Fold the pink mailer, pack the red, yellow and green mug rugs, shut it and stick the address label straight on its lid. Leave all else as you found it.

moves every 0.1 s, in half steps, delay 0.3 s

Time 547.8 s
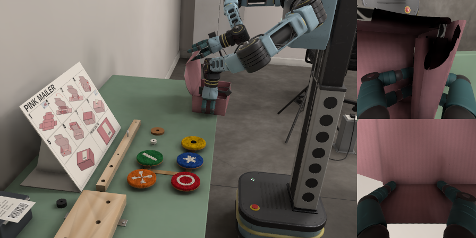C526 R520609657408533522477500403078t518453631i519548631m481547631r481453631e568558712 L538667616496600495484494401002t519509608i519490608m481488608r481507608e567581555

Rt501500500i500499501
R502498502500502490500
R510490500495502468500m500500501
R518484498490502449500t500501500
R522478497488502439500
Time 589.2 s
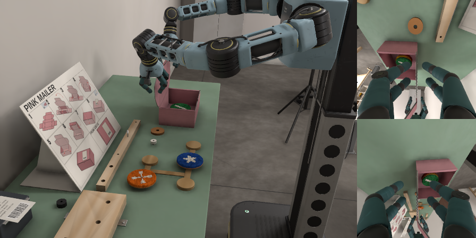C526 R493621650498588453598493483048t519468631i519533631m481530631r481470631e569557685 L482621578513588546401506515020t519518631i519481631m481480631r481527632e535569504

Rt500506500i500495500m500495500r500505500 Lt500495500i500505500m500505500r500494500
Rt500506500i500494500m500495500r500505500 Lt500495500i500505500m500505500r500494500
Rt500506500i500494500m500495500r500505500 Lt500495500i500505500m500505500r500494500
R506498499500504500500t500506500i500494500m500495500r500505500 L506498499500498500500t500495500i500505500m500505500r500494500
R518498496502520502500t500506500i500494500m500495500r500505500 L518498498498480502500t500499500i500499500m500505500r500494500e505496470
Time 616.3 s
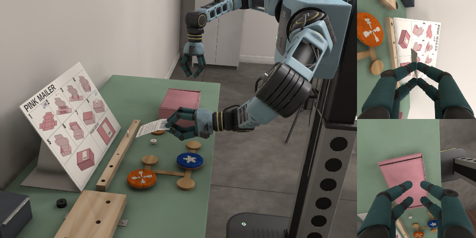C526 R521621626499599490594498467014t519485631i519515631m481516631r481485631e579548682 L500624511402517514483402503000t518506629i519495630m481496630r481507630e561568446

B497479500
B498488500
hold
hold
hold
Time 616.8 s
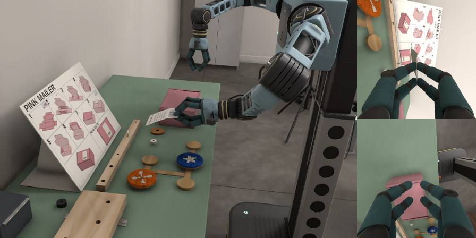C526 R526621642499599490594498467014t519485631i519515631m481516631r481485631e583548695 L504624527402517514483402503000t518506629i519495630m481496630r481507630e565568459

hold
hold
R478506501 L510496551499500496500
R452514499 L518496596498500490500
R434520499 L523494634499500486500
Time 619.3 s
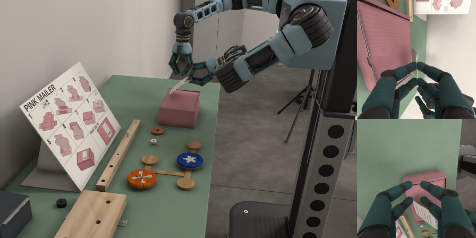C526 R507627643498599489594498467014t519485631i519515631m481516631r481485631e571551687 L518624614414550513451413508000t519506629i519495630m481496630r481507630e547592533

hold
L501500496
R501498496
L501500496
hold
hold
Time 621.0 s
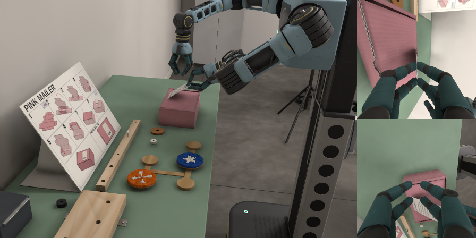C526 R507627642499599490595498468014t519485631i519515631m481516631r481485631e570551687 L518632614417555512446417513000t519506629i519495630m481496630r481507630e547593533

R477534399507482484500e432522390 L503530497498500484500
R488544404505490493500
R500554428
R506560454
R505558478
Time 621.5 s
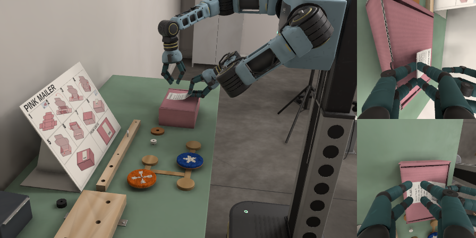C526 R500633622516599497597484484014t519485631i519515631m481516631r481485631e553556664 L519640614426567511435426515000t519506630i519495630m481496630r481507630e549596533

R504548491
R502530498
R504518499
Rt500497501r500497501
Rr500496502
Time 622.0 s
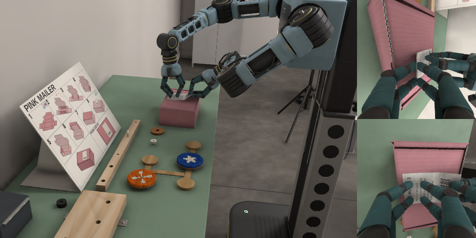C526 R500643617515599497598485485012t519486630i519515631m481516631r481487630e551561659 L520640614426567511435426515000t519506630i519495630m481496630r481507630e549596533

Rt500495502r500495502
Rr500494503
Rt500494503r500493503
Rt500493503
Rr500492504
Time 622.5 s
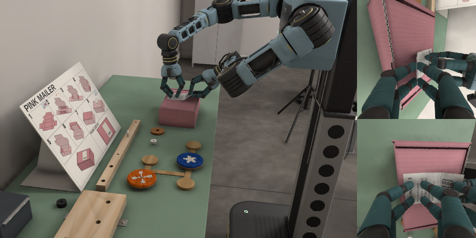C526 R500643617514599498598486485011t519487629i519515631m481516631r481488629e551561658 L520640614426567511435426515000t519506630i519495630m481497630r481507630e549596532

Rt500493504r500492504
Rt500492504r500491504 L500500500
hold
Rt499491503r500490503
Rr500490503
Rr500489503
Rt499490503
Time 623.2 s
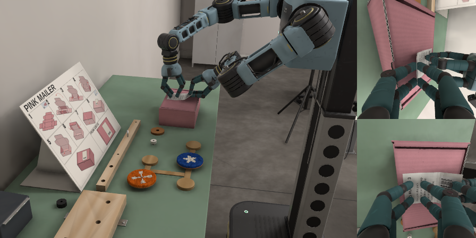C526 R500643617514599498598486485012t519486631i519515631m481516631r481487631e551561658 L520640614426567511435426515000t519506630i519495630m481497630r481507630e549596532

Rr500488503
Lt500492497i500512494m500514493r500487494
Rt499490503r500488503 Lt500499500i500499500m500499500r500499500
Rr500488503 L502498500t500502500i500498500m500498500r500502500
Rt499489503r500487503 Lt500504500i500496500m500496500r500504500
L502498500t500510500i500490500m500489500r500510500
L500498500t500510501i500488501m500487500r500512501
Rr500487503 L508496498i500487501m500490501r500507501
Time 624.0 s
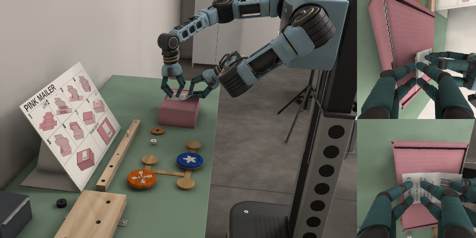C526 R500642617514599498598486485013t519486631i519515631m481516631r481486631e551561658 L520640614426567511435426515000t519507630i519493630m481494631r481509630e549596533

L523494495i500490500m500495500
Rr500486503 L547490491i500492499
Rt500488503 L569486488i500493499
Rt500486504r500484504 L576482474
Rr500487504 L565478452i500496500
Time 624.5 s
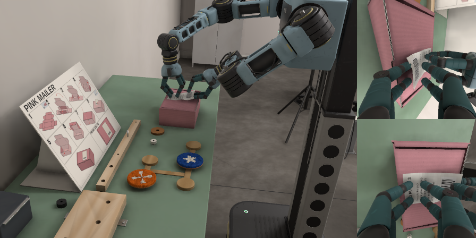C526 R500643616515599497598485485011t518488630i519515631m481516631r481487630e551561658 L522639614426567512435425515019t519518631i519482631m481482631r481518631e549596532

Rr500488503 L533478429i500500501
L503478407i500502500
L480476394i500503500
Rt501491503r500490503 L468470386i500503500
Rr500490503 L457462385i500504500
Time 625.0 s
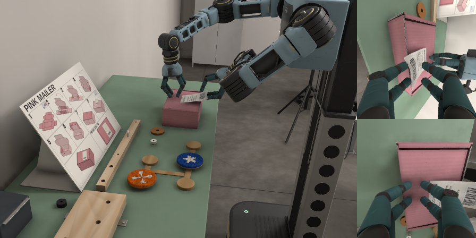C526 R501642616514599498598486485015t518483631i519515631m481516631r481483631e551561658 L533635605426567512435426515024t519518631i519477631m481482631r481518631e550598528

Rr500491503 L451456386
R501508504 L446452389i500503500
R503492503 L444450390
R505478503 L455458410
R507470505500500498500r500493502 L473474445
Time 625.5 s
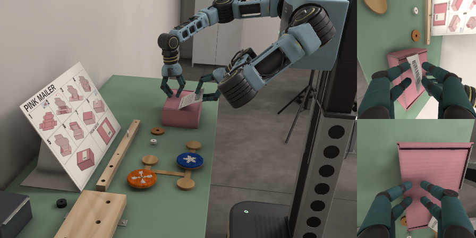C526 R501642616514599498598486485015t518484631i519515631m481516631r481483631e551561658 L525627579427567512434426515020t519518631i519482631m481482631r481518631e546590499

R525470500502500508500t500502499r500503499e511470532 L493486477
R551478497504500526500t500508498r500508498e521462555
R570492492505500532500t500508497r500509497e526462562
R577504488t500506498r500506498 Li500500501e496496501
R563516490
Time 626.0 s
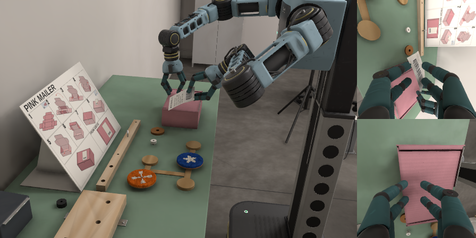C526 R503638616509600499598491484020t519479633i519515631m481516631r481478633e553557664 L518621567427567511434426515019t519518631i519483631m481482631r481518631e547583486

R539526493
R518534496
R508536498
R504530499 L502500500
Li500500499
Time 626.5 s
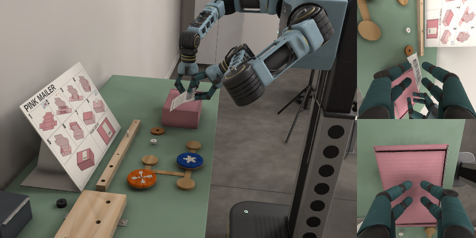C526 R514640615500600500599500484014t519484631i519515631m481516631r481484631e556554670 L519621567427567511435426515019t519518631i519482632m481482631r481518631e547583486

hold
Li500499499
hold
Rt499499501
Rr500499501
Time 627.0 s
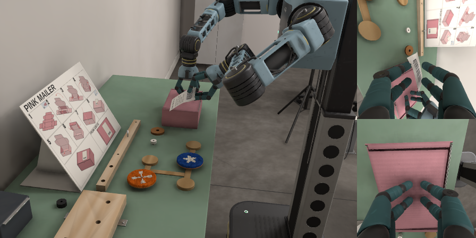C526 R514644614499600500599501484014t519485631i519515631m481515631r481485630e556556670 L519621567427567511435426515019t519518631i519483631m481482631r481518631e547583486

hold
R504508501t499492501i500507500m500507499r500492501 Lt500507500i500493500m500494500r500506500
R505480503t499480500i500515500m500518499r500481501 Lt500510500i500488500m500490500r500510500
R504448509498502498500t499477500r500478501 Li500487500
R508422535494508501500t500484500m500511500r500483500 Li500489500
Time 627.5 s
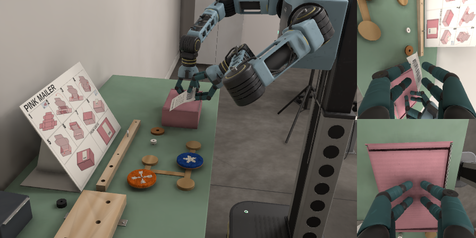C526 R514644614499600500599501484015t519485631i519516631m481516631r481485630e556556670 L519621567427567511435426515022t519519631i519481631m481481631r481519631e547583486

R515414564493516504500t501498500m500503501r500496500 Lt500502500
R521422594491524504500t501504500i500502500m500500501r500502500
R525428607489528505500m500499500r500504500
R524434615488530503500t500503500 Li500501500
R525434617489532505500e606480576 Li500502500
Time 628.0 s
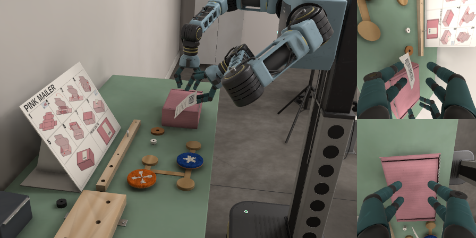C526 R516630623497600497597502477047t519466631i519530631m481531631r481466631e564550681 L519621567427567511434426515045t519528631i519467631m481472631r481528631e547583486

R525434617489532505500e609482565 Li500503500
R525438609489530505500 Li500504500
R518456578490520502500
Li500503500
Li500503500
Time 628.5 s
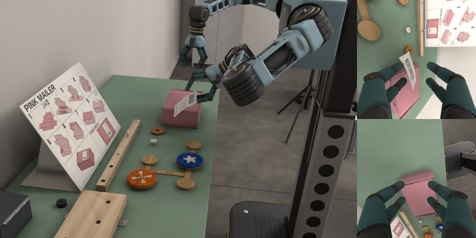C526 R520618645492599490590503457044t519469631i519530631m481531631r481469631e582546695 L519621567427567511434426515043t519528631i519468631m481472631r481528631e547583486

hold
R502498498 Li500502500
hold
hold
R504498499
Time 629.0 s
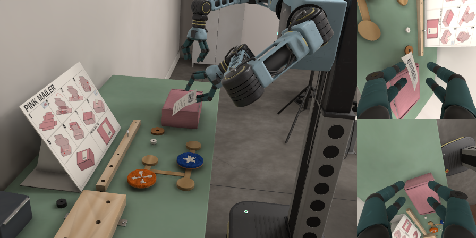C526 R522614653491599487587502452044t519469631i519530631m481531631r481469631e592546699 L518621567427567511434426515039t519528631i519472631m481472631r481528631e547583486

L504500499
hold
hold
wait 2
R494506493502498500500t500512500i500488500m500488500r500512500 L502496526496502501500t500495500m500504500r500495500
R487514487502494498500 L500494553492504500500
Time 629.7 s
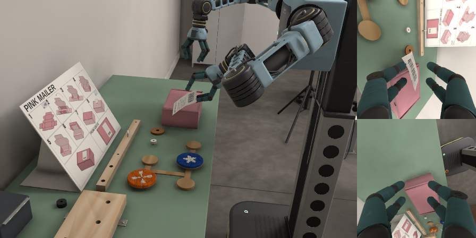C526 R522613653491599487587502452044t519469631i519530631m481531631r481469631e592546699 L519621567427567511435426515039t519528631i519473631m481472631r481528631e547584486

R481520482502492498500t500512500i500488500m500488500r500513500 L499492576488504501500t500495500m500504500r500495500
R479522480502492498500t500502499i500496499m500497499r500505499 L498492582488504501500t500495500m500504500r500495500
R481522480502492498500t500508497i500487495m500488496r500513495 L500492582488504501500t500496500m500504500r500495500
R483522479502492500500t500503499i500495498m500496499r500505498 L502494580490504500500m500504500
R482520477502490500500t500510497i500486495m500486496r500514495 L501496578490504500500i500503499m500502499r500497499
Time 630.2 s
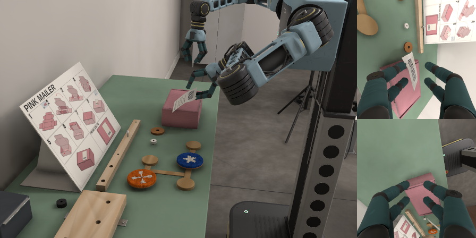C526 R520615651492599487589501454023t519480631i519520631m481520631r481479632e588546698 L519621574427567509435426519034t519523631i519473631m481475631r481524631e544585495

R482522477502490500500t500513495i500481491m500481491r500519491 L501500576490504500500t500494498i500513497m500510497r500489496
R481522480502490498500t500500501i500500501m500500501r500500501 L501504576490504500500t500487495i500523493m500519493r500480492
R481522480502492498500t500494503i500510504m500508504r500491504 L500508574490506500500t500483493i500527490m500525489r500475488
R481520480502492498500 L500510572490506500500t500505502i500499503m500495503r500507503
R481520478502492500500t500496502i500508503 L500510570490506502500i500489505m500487505r500515505
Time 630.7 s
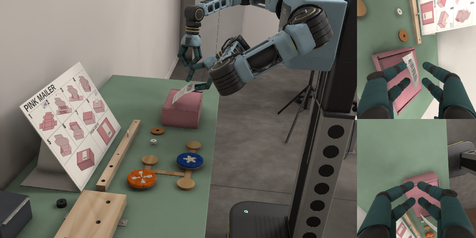C526 R516620647495599488592500460000t519491628i519506626m481507627r481493627e581547694 L518620592427568505436428527027t519518631i519476630m481481630r481518630e540587515

R481520478502490500500 L500512570490504502500t500514505i500484507m500485506r500518506
R483520479502490500500i500501501 L501512566492504500500t500506502i500492503m500488504r500509503
R488512484 L502508545t500501500i500498501m500491502r500502501
R494506491 L503502522498502500500
Li500501499m500498500
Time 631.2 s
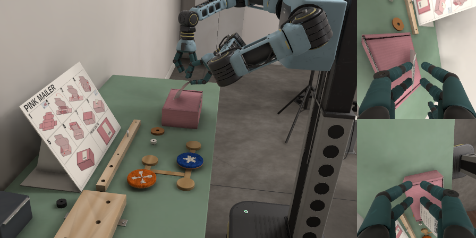C526 R511626643498599489594498467014t519484631i519515631m481515631r481485631e573549689 L518623609426568501437431535022t519520631i519481631m481481631r481519631e542586536

hold
L502500498m500502500
Lm500503500
Lm500504499
Lm500504499
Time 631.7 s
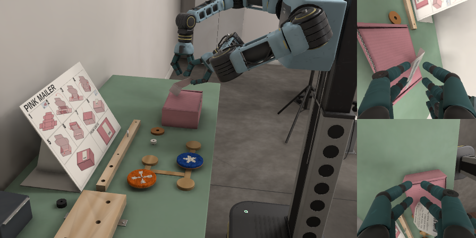C526 R509627641498599489595498469015t519484631i519515631m481515631r481485631e571550688 L518623614426568500437431537022t519519631i519481631m481475632r481519631e543585539

Lm500504499
L502498498m500504499
hold
hold
hold
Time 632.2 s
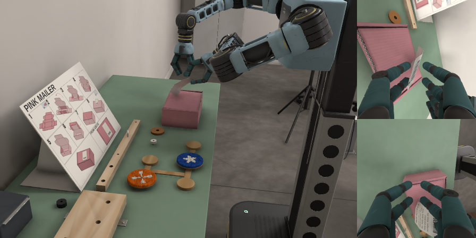C526 R509627642498599489595498469015t519484631i519515631m481515631r481485631e571550688 L518624614426568500437431537022t519519631i519481631m481480632r481519631e543586539

hold
hold
hold
hold
hold
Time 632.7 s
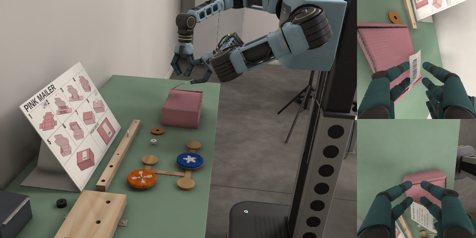C526 R509627642498599489595498469015t519484631i519515631m481515631r481485631e571550688 L518624614426568500437431537022t519519631i519481631m481482631r481519631e543585539

Lm500499500
hold
L502500498506496499500
L502502498512492499500
L503504497518488498500
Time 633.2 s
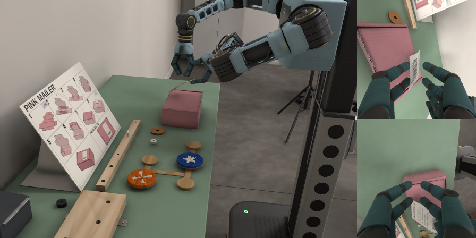C526 R509627642498599489595498469015t519484631i519515631m481515631r481485631e571550688 L518624614426568500437431537022t519519631i519481631m481482631r481519631e543585539

L503506497520486499500
L503506495520486499500
L503506495520486497500
L503504497520486497500
L503504497520484497500
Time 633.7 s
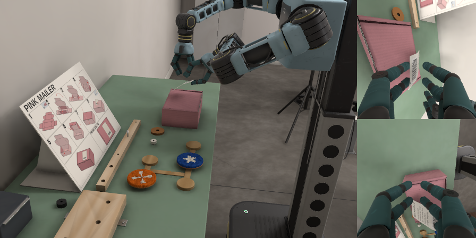C526 R509627642498599489595498469015t519484631i519515631m481515631r481485631e571550688 L518625614427568502434429526022t519519631i519481631m481481631r481519631e544588537

L503502497514488499500
L502502498508494500500
L502500498
hold
hold
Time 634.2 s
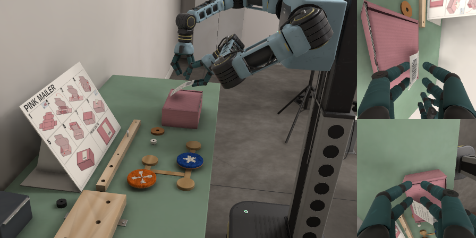C526 R509627642498599489595498469015t519484631i519515631m481515631r481485631e571550688 L518626613428569504431428510022t519519631i519481631m481481631r481519631e545590536

hold
hold
L502498498
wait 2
L502510498
L502522498
L506532499
R501498494502498498500 L512536497
R489500472503490485500 L516534496
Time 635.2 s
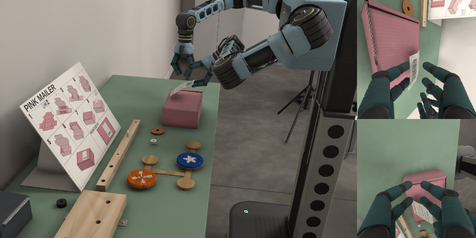C526 R509627642498599489595498469015t519484631i519515631m481515631r481485631e571550688 L518627613428569504432428509022t519519631i519481631m481481631r481519631e545591536

R477502444505480470500 L518534496
R469506417507474459500e399516384 L515534494
R467514403507474457500e403524362 L513532495
R477530392503480467500e419534361 L511522495
R490548396501488477500
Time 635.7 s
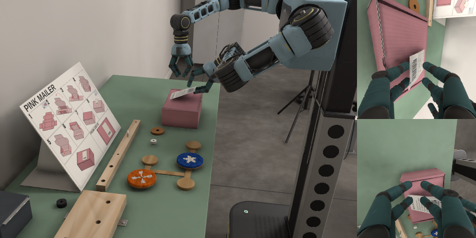C526 R506628635513599492596485477015t519484631i519515631m481515631r481485631e561551678 L521635613427569504432427509022t519519631i519481631m481481631r481519631e548593536

R501560422
R504566454
R504560481
R503548493500500502500
R502530498
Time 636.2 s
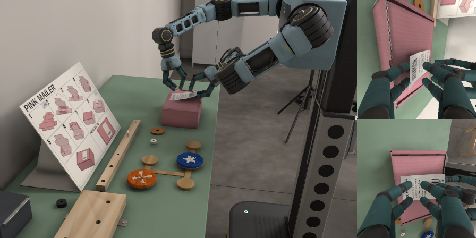C526 R504636617531595495594469486015t519484631i519515631m481515631r481485631e550558657 L522638613428569504432428509022t519519631i519481631m481481631r481519631e549594536

R504516499r500499501
Rr500497502
Rt500495502
Rt500494502r500495503
Rt500493503r500493503
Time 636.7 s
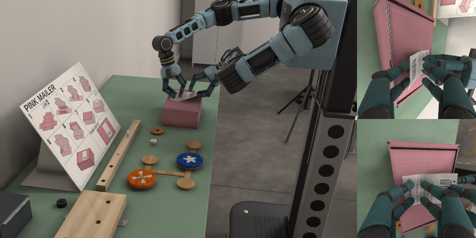C526 R503643616530595496594470486010t519489629i519515631m481515631r481488629e549563652 L522638613428569504432428509022t519519631i519481631m481481631r481519631e549594536

Rt500492503r500492504
Rt500491503
Rt500490503r500491504
Rt500489504r500490504
Rt500489504r500490504 L498500500
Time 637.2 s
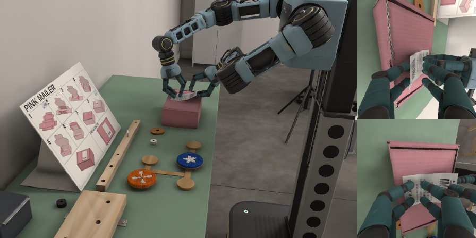C526 R503643616530595496594470486011t519488630i519515631m481515631r481488630e550563653 L522638613428569504432428509022t519519631i519481631m481481631r481519631e549594536

Rt500488504r500489504
Rr500489504
Rt500488503r500488504 L498500500
Rt500487503
Rr500487504
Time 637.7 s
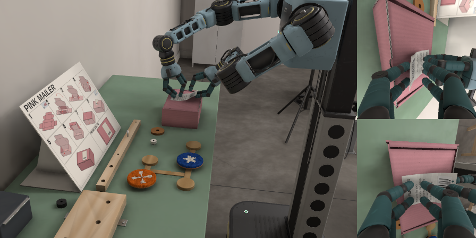C526 R504642616530595495594470486012t519487630i519515631m481515631r481487630e550563653 L522638613428569504432427509022t519519631i519481631m481481631r481519631e549594536

Rt500486504
Rr500487504 L502500500
Rt500486504r500486504 L506498499
Rt499485504 L510498498
Rr500486504 L512498497
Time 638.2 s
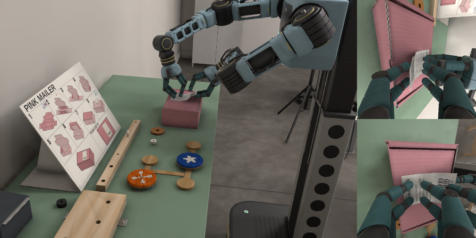C526 R504642615530595495594470486013t519486630i519515631m481515631r481487630e550563653 L522638613428569504432427509022t519519631i519481631m481481631r481519631e549594536

Rr500485504 L514496499
Rt500484504 L516494498m500499500
R500500500500500500500r500484504 L498500500
Rt500483504
Rr500484504
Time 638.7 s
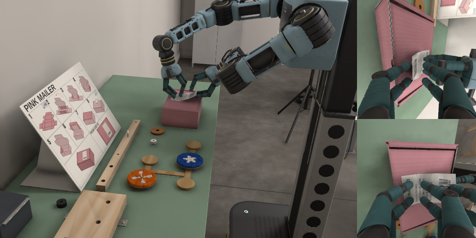C526 R504642615530595496594470486013t519486630i519515631m481515631r481487630e550563653 L523637612427568504432427508022t519519631i519481631m481482632r481519631e549594536

R500506500
Rt499489502r500489502
Rt499491502r500490502
Rr500491501 L502500500
Rt500493501r500492501 L506500499
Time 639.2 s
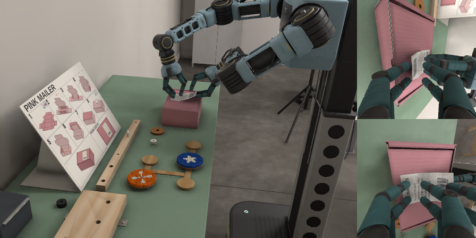C526 R504641615530595496594470486019t519480633i519515631m481515631r481481633e550562653 L523638613428569504432427509022t519519631i519481631m481480631r481519631e549594536

Rr500493501 L510498498
Rt500494501 L514498499
Rt500494501r500494501 L518496498m500500499
R502498500t500495501 L502500500500500500500
Rr500494502
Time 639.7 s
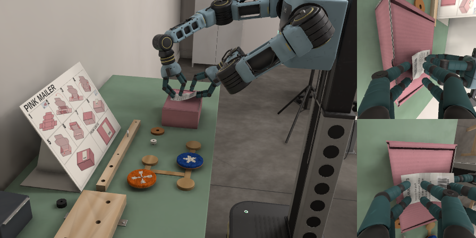C526 R504641615530595496594470486018t518481632i519515631m481515631r481482632e550562653 L523638613427569504432427509022t519519631i519481631m481481631r481519631e549594536

Rt500496501r500496501
Rt500499501r500498501
Rt500500501r500499501 Lm500500501
Rt500501500r500500501 L502498500
Rt500501500r500501500
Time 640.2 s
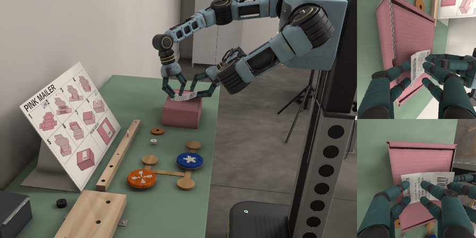C526 R503641615530595496594470486019t518480632i519515631m481515631r481480632e550562653 L523638613427569504432427509022t519519631i519481631m481481631r481519631e549594536

Rt500502499
Rt500503499r500502499
R502500500500500498500t500504499r500502499
R502498500499498494500r500502499
R504496499500498492500r500502499
R508498498500498490500
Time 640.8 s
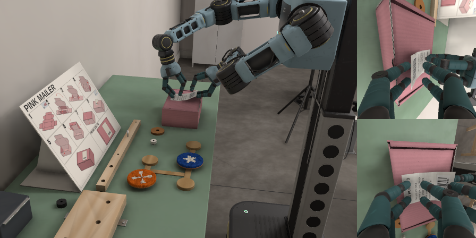C526 R503641615530595495594470486017t518482632i519515631m481515631r481481632e550562653 L523638613427569504432427509022t519519631i519481631m481481631r481519631e549594536

R510504498500500492500r500502500
R508510498499500494500 L502500500
R506514499499500496500r500501500 L500500500501500494500
R504516499 L500502500499500488500
R504518499 L498504498497500480500
